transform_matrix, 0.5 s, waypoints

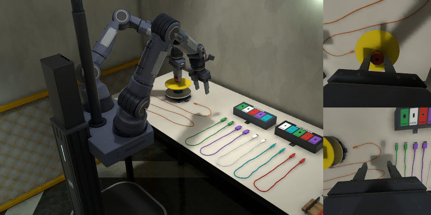R 479 -195 963, 21 0 -98, 1 -100 0, 59. L 533 55 924, 0 0 -100, 20 98 0, 36. Base. Camera -629 -1297 1777, 52 69 -51, 77 -63 -5
right matrix: 0.978 0.006 0.206 0.479 0.006 -1.000 0.001 -0.195 0.206 0.000 -0.979 0.963; gripper: 0.059
left matrix: -0.979 0.203 -0.001 0.533 0.203 0.979 -0.002 0.055 0.001 -0.003 -1.000 0.924; gripper: 0.036
base: 0.000 0.000 0.000

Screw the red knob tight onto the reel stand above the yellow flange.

right matrix: 0.979 0.006 0.206 0.478 0.007 -1.000 -0.001 -0.195 0.206 0.002 -0.979 0.963
left matrix: -0.792 0.610 -0.006 0.532 0.610 0.792 0.003 0.056 0.006 -0.001 -1.000 0.924; gripper: 0.000
